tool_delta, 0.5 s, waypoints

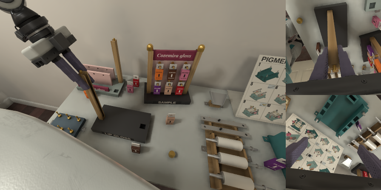R 630 228 85, -4 94 34, -95 7 -29, 128. L -190 300 315, 41 91 -10, 22 0 97, 22. Base. Head 28 49. Camera 558, 0 75 66, 100 0 0

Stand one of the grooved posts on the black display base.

R500500500500500500500 L504500512499499498479 B500500500
